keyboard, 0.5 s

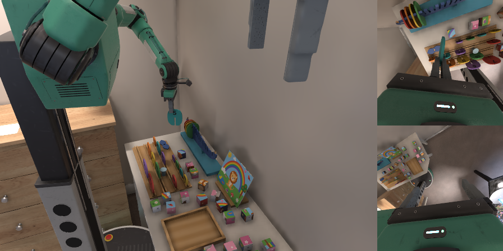R 96 89 309, 0 100 0, 11 0 -99, 110. L -98 634 1205, 0 100 0, -12 0 -99, 5. Base. Camera 889, -1 52 86, 100 2 0

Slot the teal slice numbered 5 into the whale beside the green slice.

L> d73 f8 w43 q19 x5
